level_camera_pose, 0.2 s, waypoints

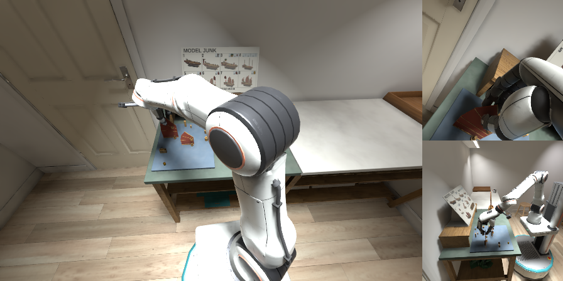R -239 503 614, -1 99 12, -6 -12 99, 8, tips 22 51 176, 34 80 178, 9 79 178, -14 57 93, -30 55 84. Base. Head -8 47. Camera 648, 0 73 68, 100 0 0
R440626404499599512494488599008t500500500i500500500m500500500r500500500l500500500 B500500500 E500500

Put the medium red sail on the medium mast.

R440626404499599512494488599000t499504500i500495500m500495500l501500500 E500497
